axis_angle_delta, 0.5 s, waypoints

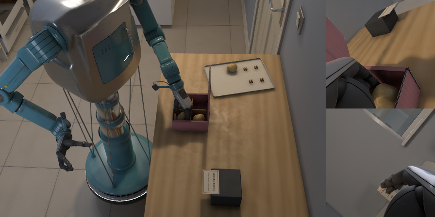R 223 -376 137, 98 12 15, 11 -99 8, 96, tips 15 -12 123, 21 106 124, 4 106 125. L 406 60 36, 1 -16 -99, -98 18 -4, 26, tips 15 -18 124, 15 -73 126, 6 -45 64. Base. Camera 987 -801 1309, -41 51 -76, 82 57 -5

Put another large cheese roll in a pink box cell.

right position: 0.0 0.0 0.0
left position: 0.0 0.0 -1.0; rotation: -0.17 -0.94 0.28 0.1; gripper: 1.1; thumb: 0.0 -0.4 -0.1; index: 0.0 0.3 -0.1; middle: 0.0 0.0 0.0
base: 0.0 0.0 0.0
